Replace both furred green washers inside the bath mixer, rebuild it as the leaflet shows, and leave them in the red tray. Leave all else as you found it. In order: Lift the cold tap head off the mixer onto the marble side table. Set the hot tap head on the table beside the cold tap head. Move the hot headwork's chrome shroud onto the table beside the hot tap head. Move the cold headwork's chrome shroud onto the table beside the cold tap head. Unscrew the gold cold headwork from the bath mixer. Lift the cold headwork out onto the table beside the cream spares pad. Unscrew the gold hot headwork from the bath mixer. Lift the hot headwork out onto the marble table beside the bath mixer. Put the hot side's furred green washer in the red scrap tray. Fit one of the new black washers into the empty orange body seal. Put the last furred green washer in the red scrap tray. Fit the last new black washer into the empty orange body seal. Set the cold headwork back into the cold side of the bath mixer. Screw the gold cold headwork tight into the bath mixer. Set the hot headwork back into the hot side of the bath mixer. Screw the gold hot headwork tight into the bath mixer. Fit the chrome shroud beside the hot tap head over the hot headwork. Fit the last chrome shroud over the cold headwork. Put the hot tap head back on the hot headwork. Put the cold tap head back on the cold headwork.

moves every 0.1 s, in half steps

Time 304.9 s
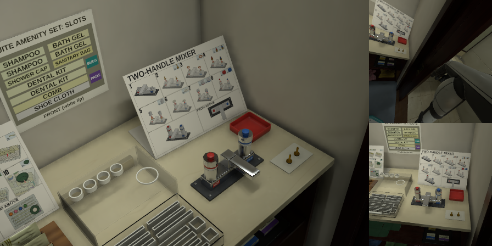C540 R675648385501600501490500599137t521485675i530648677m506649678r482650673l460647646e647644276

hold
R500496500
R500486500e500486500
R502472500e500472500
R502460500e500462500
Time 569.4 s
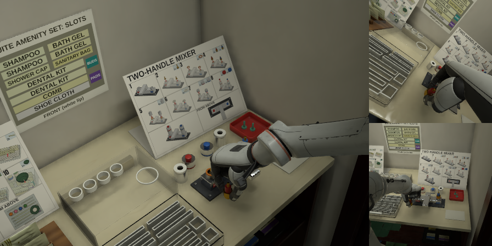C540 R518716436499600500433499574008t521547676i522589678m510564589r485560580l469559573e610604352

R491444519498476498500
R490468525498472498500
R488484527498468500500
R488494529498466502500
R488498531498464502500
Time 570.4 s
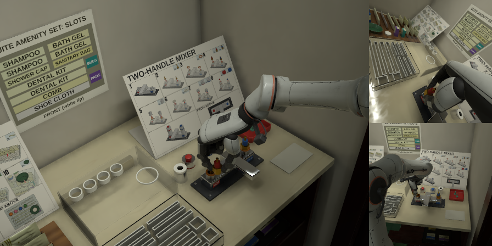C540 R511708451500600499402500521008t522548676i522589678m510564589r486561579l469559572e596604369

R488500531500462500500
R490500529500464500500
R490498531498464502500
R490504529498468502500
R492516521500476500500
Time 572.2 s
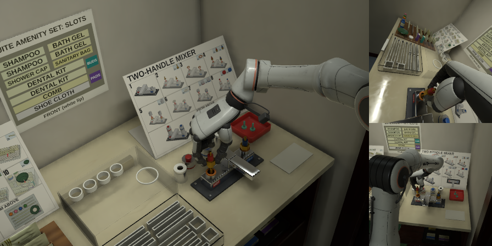C540 R507712461500600499402500480008t522547676i522589678m510564589r486561579l469559572e586610389

R502504496
R502508498
R502508498
R502508498
R502508498
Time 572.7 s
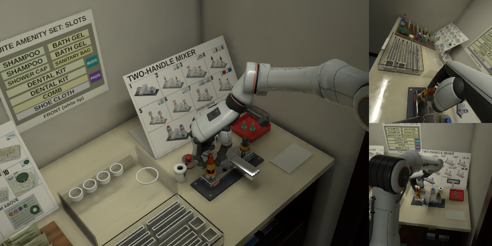C540 R507714460500600499402500480008t522547676i522589678m510564589r486561579l469559572e585610390

R502508500
R502508500
R504508500
R502508500
R502508500
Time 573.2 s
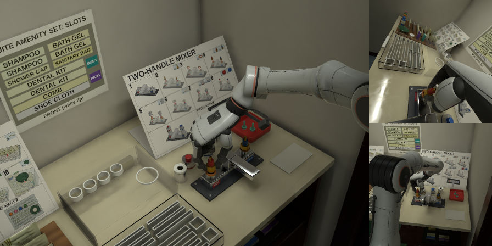C540 R507717461500600499402500480008t522547676i522589678m510564589r486561579l469559572e585611391

R502508498
R502508498
R502498500
R502496500
hold
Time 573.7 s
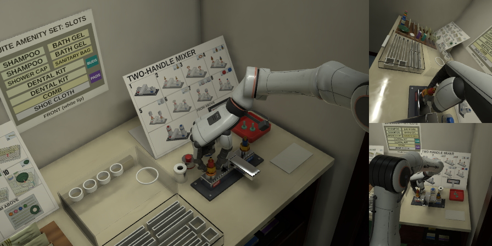C540 R507718461500600499402500480008t522547676i522589678m510564589r486561579l469559572e585611391

hold
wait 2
R500498498
hold
R500498498
R500498498
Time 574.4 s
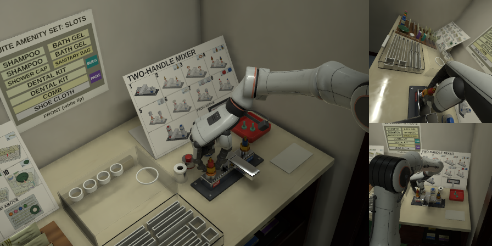C540 R507718460500600499402500480008t522547676i522589678m510564589r486561579l469559572e585611391

hold
hold
R504498500
R506498500
R506498500
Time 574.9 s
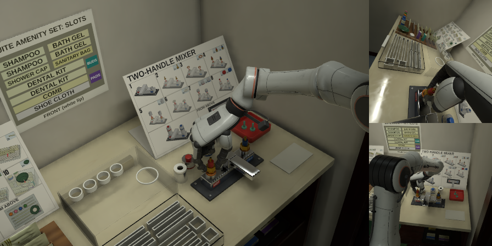C540 R507718460500600499402500480008t522547676i522589678m510564589r486561579l469559572e585611391

hold
hold
hold
R500498498
hold
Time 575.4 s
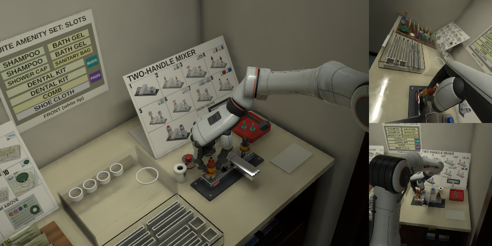C540 R508718460500600499402500480008t522547676i522589678m510564589r486561579l469559572e585611391

hold
hold
R502496496512500501500
R503494492524500504500
R503494488531500506500
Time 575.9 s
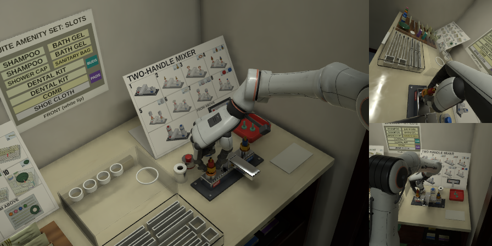C540 R508717460499600508402500480008t522547676i522589678m510564589r486561579l469559572e587609386

R503496490529500506500
R504500494518500505500t501518494
hold
R502502498
R502502496
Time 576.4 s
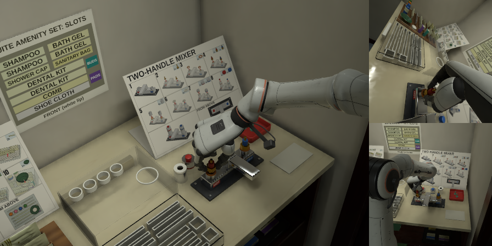C540 R508717460496598522402500480008t522547676i522589678m510564589r486561579l469559572e590606379

R502500494
R504498494
R504498496498500500500
R502498498496500500500
R500498500492500499500
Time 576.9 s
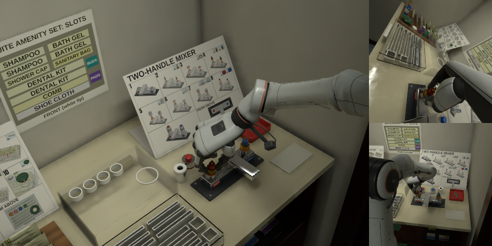C540 R508718459496598520402500480008t521547676i522589678m510564589r486561579l469559572e590606379

R500498504486500497500
R500498506480500496500
R501500508480500496500
R501500508480500496500
R500500506482500497500
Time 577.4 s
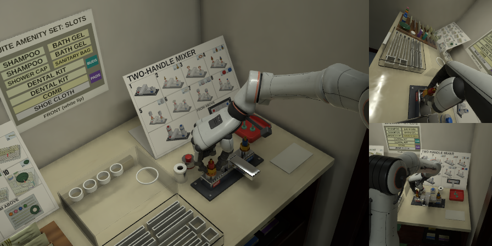C540 R508718459499600504402500480008t521548676i522589678m510564589r486561579l469559572e586609388

R498502504490500499500
R498500502
R500500502
R500500502
hold
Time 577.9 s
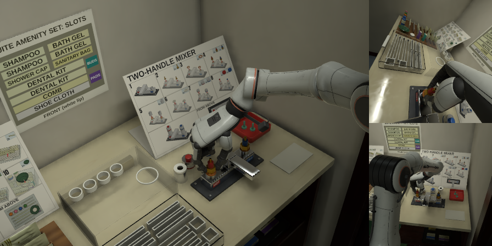C540 R507718460500600499402500480008t521547676i522589678m510564589r486561579l469559572e585611391

hold
hold
R502502500
R502506500
R502510500
R502498500
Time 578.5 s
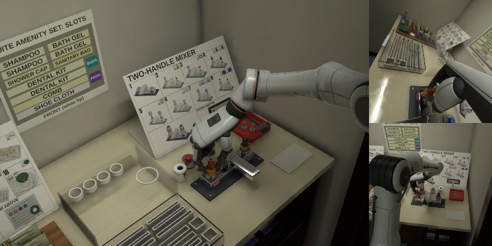C540 R507719460500600499402500480008t522547676i522589677m510564589r486561579l469559572e584611391

hold
hold
hold
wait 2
R502500502500524500500
R502500500500548500500
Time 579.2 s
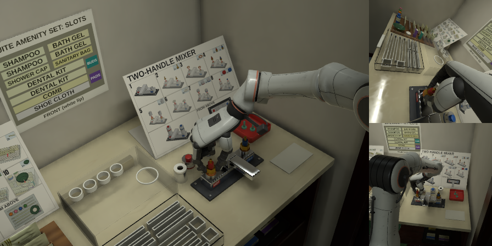C540 R507719460500600499400500492008t522547676i522589677m510564589r486561579l469559572e585610389

R502500500502560500500
R502500500502564498500
R502500500502564498500
R502500498502552500500
R504500498502538500500t502518495
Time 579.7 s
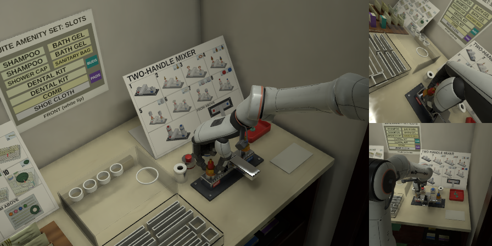C540 R507719460499600498410500544008t522547676i522589678m510564589r486561579l469559572e590606377

R502502500502532498500
R502502500502532498500
R504502498502530498500
R504502498502532498500
R502502500502530498500
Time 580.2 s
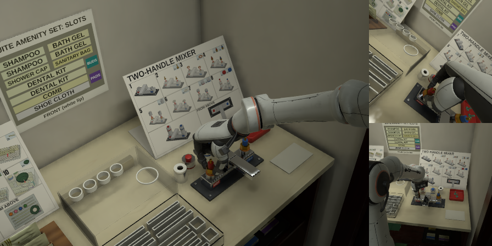C540 R507719460499600499428500569008t522547676i522589677m510564589r486561579l469559572e592605372

R502502498502528498500
R504502498500528498500
R504502498500528498500
R504502500500530498500
R504502498500528498500
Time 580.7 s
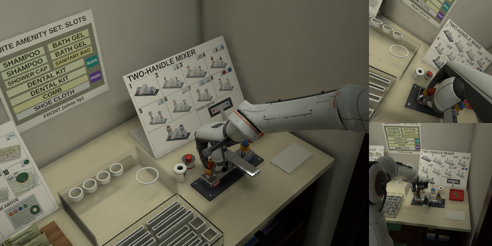C540 R507719460499600499449500586008t522547676i522589677m510564589r486561579l469559572e592604370

R504502498500530498500
R504502498500538498500
R504502498500546498500
R504502500502552498500
R502502500502558496500
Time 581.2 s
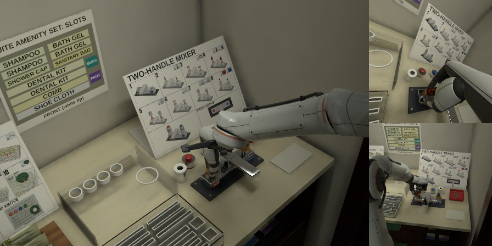C540 R507719460498600500487500599008t522547676i522589678m510564589r486561579l469559572e589605370

R502502498500572496500
R502502500498588496500
R502502500500596496500
R502502498500600496500t503519494
R502502498498600496500
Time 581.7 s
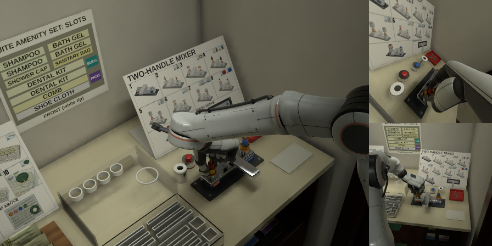C540 R506719460498600502566500575008t522547677i522588677m510564589r486561579l469559572e571611379

R502502500498602498500
R502502500498600498500
R502502500496600498500
R500502500496602498500
R502502500496600498500
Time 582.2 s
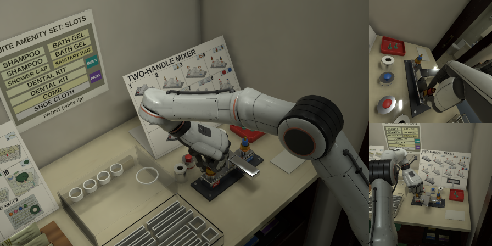C540 R506719460500600502600500491008t522547676i522589678m510564589r486561579l469559572e553627395

R502502498496584500500
R502502498496566502500
R500500498496536502500
R500500498496512502500
hold
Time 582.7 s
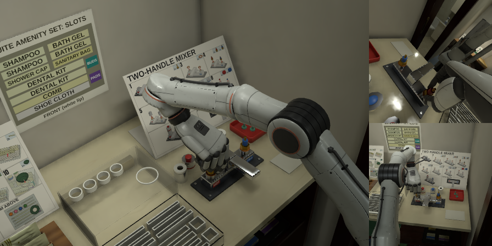C540 R507719460500600501588500452008t522547676i522589678m510564589r486561579l469559572e551635404

hold
R500496498500500500500
R500492498
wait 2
R502496498t502514496i502486496
Rt501505499i501495499
Rt500499500i500501500
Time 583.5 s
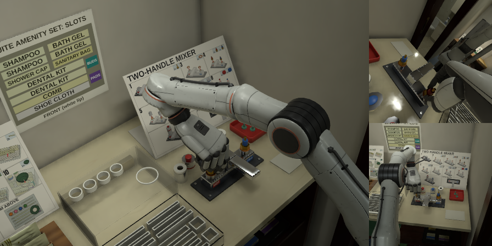C540 R506719460500600501588500452009t522547677i522589678m510564589r486561579l469559572e551635404

R502498498500496500500t500499500i500501500
R502498498500474500500t500499500i500502500
R504498498500448500500t500498500i500502500
R506498496500420500500t500493500i500505500m500499502r500499502l500499502
R506498498500400500500t499490500i499506500m500499508r500496505
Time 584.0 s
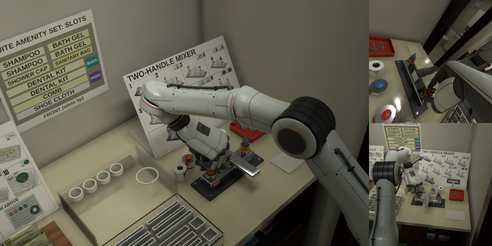C540 R507719460500600500599500487016t523542677i522594678m510564590r486560580l468559572e552629398

R502496498500392500500t498491499i499504500m499499508r500498508l501499506
R502496500502390500500t499497500i499500500m499500509r500499506l502496506
R502496500502392502500t500501500m499500503r500500503l501498507
R502496498502394502500t500502500m500500503r500500503l501499506
R502496498502400502500i500499500m500500503r500500503
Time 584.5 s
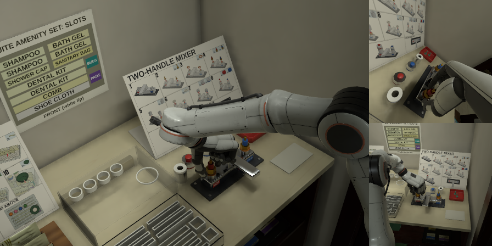C540 R507719460500600500563500578023t522536677i521597678m509563600r486557589l469555582e569612380

R504498498500404502500r500500503
R504496498500408502500m500500503r500500503l500500501
R504496498502414504500r500500503
R502496498500420504500m500500502
R504496500500438504500
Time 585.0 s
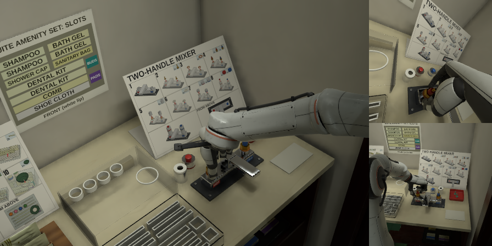C540 R507719460501600499484501599023t522536676i522597678m509562604r486557593l469555584e587605371

R502496502502458504500m500500501
R502498500500466504500
R504498500500470502500
R504498500500470502500
R502498500500468502500
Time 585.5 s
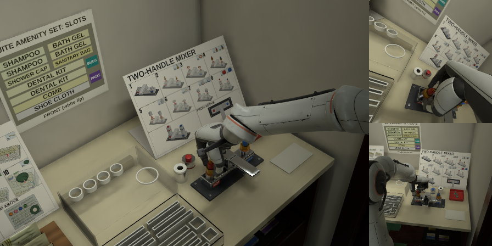C540 R507719460501600500451501587022t522536676i522597678m509562605r486557594l469555584e591604370

R502498502498470502500
R502498502498470502500
R502498502500470502500
R502498500500470502500
R502498500498472502500
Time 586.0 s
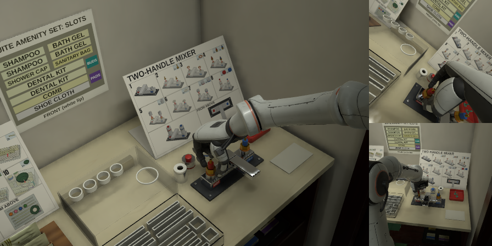C540 R507719460501600500428501570022t522536676i522597678m509562605r486557594l469555584e592605371

R502498500498472502500
R502498500498470502500
R500498500498470502500
R500500500498466502500
R502498500498456502500
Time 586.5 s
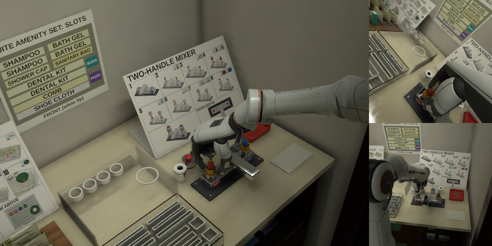C540 R507719460501600500411501546022t522536676i522597678m509562605r486557594l469555584e591605376

R502498500498448502500
R500498500498446502500
R500500500498438502500
R502500500498424500500t500505499i500494499m500500499r500500499l501500499
R502500500498416500500t500502500i500497500m500500501r500499500l501500500
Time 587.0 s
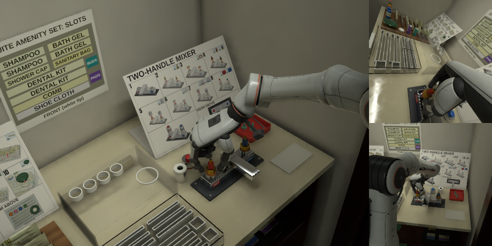C540 R507719460500600501401500489020t522537676i522595678m509562605r486557593l470555584e586610388

R502500500496424500500t500503500i500495500
R502500500496442498500t500502500i500496500r500500501
R502500500496468498500t500503500i500495500
R502500498496490498500t499503500i500495500
Rt499503500i500495500
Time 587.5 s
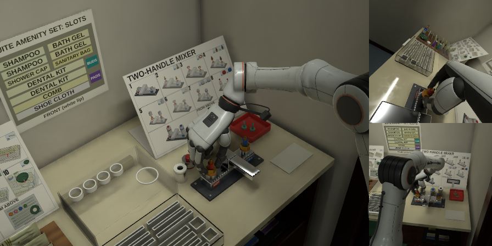C540 R507719460500600500415500447013t522542676i522589678m509562606r486557594l470555584e580616399

Rt500503501i500499500
Rt500503500
Rt501504499i501493498m500500499r500500499
R502500498500506500500t501511497i502485496m500499495r500500496l500501497
R502500498500528500500t502518494i504478493r500500496l501500496
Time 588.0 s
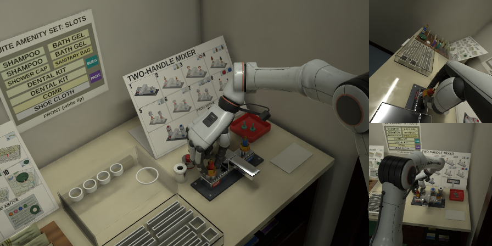C540 R506719460500600499413500451009t521544676i522586678m509562603r486557591l470556582e580616399

R502498500500552500500m500500495r500500496l501501496
R504498500500574500500t503519494i503480493m500500495r500500496l501501496
R504498498502586500500m500500496r500500496
R504498498504580500500m500500496r500501496l500501497
R504498498504564500500m500500496r500501496l500501497
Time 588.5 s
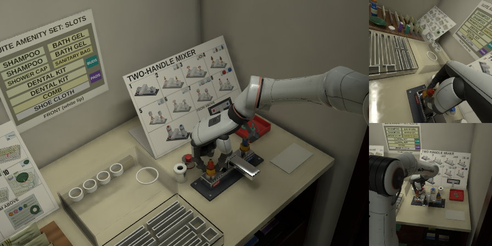C540 R506719460500600498401501517008t520544676i522585678m509562596r486557585l470557577e587608384

R504498498502558500500m500500496r499501496l500501497
R504498498502554500500m500500496r499501496l500501497
R504498498504548498500
R504498498504538498500t504519495m500501497r500502498l500501498
R504498498502532500500
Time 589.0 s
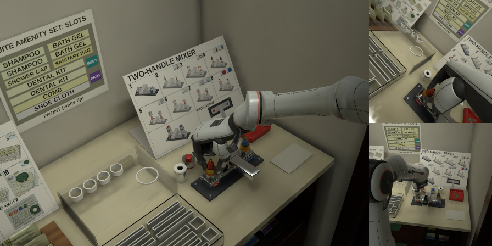C540 R507719460500600499418500557009t520544676i522586678m510563590r486559580l469559573e591605374

R504498498502530500500
R504498496502530498500t504519494m500501499r499502499
R504498498502530498500
R502500498500528498500
R502498496500528498500
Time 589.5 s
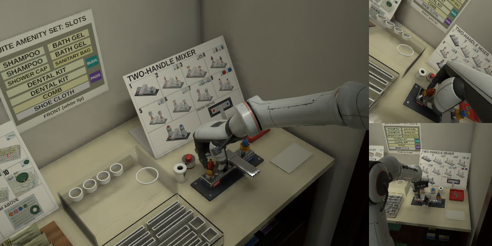C540 R507719460499600499437501577009t521544676i522586678m510564589r485561579l469559572e592605371

R502498496500530498500
R504500498502532500500
R502498498502532498500
R502498496500532498500
R502500498500532498500
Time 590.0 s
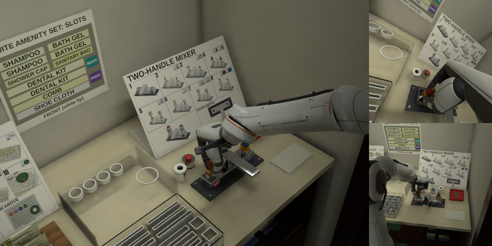C540 R507719460499600499462500593009t521545676i522586678m510564589r485561579l469559572e591604370

R502498498500532498500
R502498496500540498500
R502500496500562498500
R502500498502582498500
R502498498502592498500
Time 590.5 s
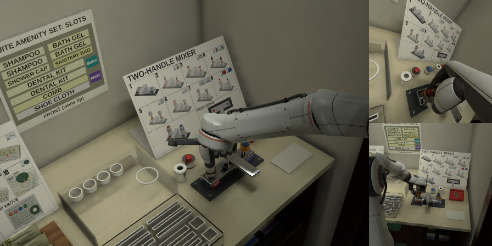C540 R507719460498600500518500598009t521544676i522586678m510564589r485561579l469559572e584606373

R500498498500598498500
R500498498498600496500
R500498498498602496500
R500498498500606498500
R500498500498608498500
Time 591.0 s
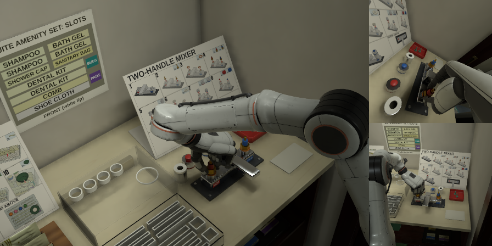C540 R507719460499600502591500541009t521544676i522586678m510564589r485561579l469559572e562617385

R500498500498608498500
R500498500498608500500
R500500500498598500500t502510497i501490497
R500498500498580500500t500499500i500499500
R502498500498552500500i500501500
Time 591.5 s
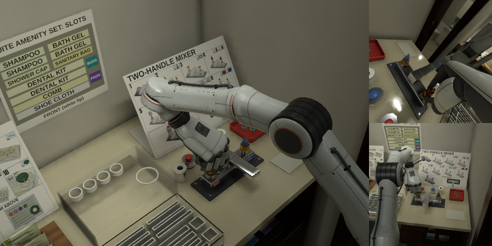C540 R507719460501600501589500455012t521543676i522587678m510564589r485561579l469559572e551634403

R502498500498522502500t500498500i500501500
R502500500498492502500i500502500
R502500500498462502500t501498500i500502500
R500498500500434500500t500493500i499508499m500499506r500498505l501498504
R502496498500408500500t500494500
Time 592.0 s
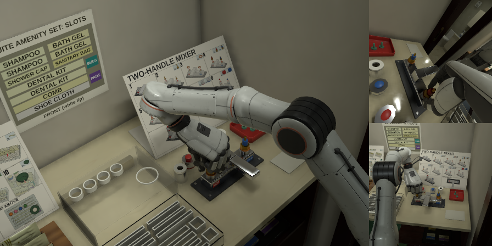C540 R507720460500600500599500487020t521538676i522594678m510563592r485559582l469558575e552631399

R502496498500396500500t500497500m499498511r500498509l501497508
R502494500502392502500m499500506r500498507
R502496500502392502500m499501505r500501505l500500504
R504496500502394502500m500500503r500500503l501500502
R502496498502396502500m500500503r500500503l501500503
